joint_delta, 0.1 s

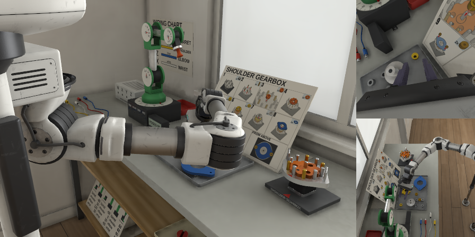R joints 46 83 -92 94 -87 46 -16, 863 139 61, 37 59 -72, 85 -52 1, 36. Torso joints 580. Base. Camera -10 -605 538, 67 65 -36, 69 -72 0

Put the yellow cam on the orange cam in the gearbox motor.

R494499499495497498502500 B500500500
